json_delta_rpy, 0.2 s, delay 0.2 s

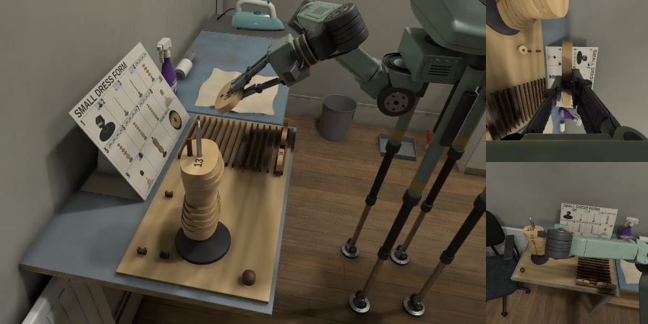R 688 339 347, 80 2 -60, 60 -5 80, 15. Base. Camera 643 1059 756, 3 -76 -65, -100 -8 4

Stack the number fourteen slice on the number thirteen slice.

{"arm": {"position": {"x": 6.9, "y": 30.1, "z": 19.9}, "rotation": {"roll": -0.7, "pitch": -8.2, "yaw": 0.4}, "grip": 0.00}}
